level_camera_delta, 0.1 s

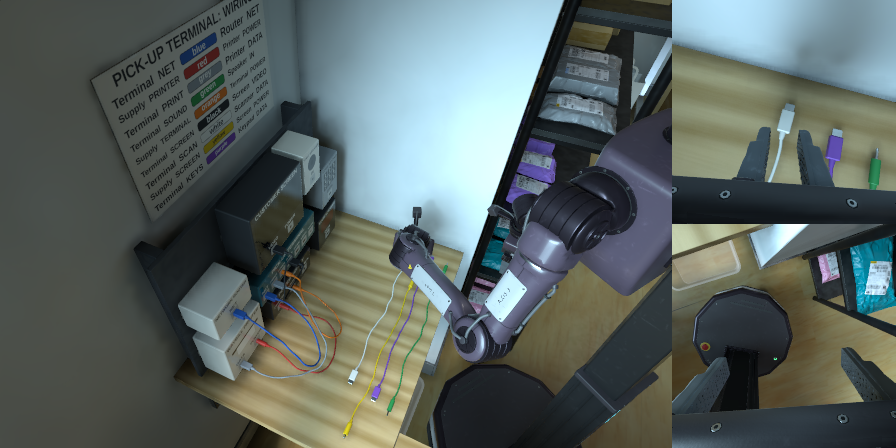R 510 1000 818, 13 99 10, 61 -16 77, 110. L 238 1059 895, 14 82 56, 97 1 -25, 26. Base. Camera 1110, 0 73 69, 100 0 0

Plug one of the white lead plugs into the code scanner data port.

R500500500 L508506521500507500500 B500500500
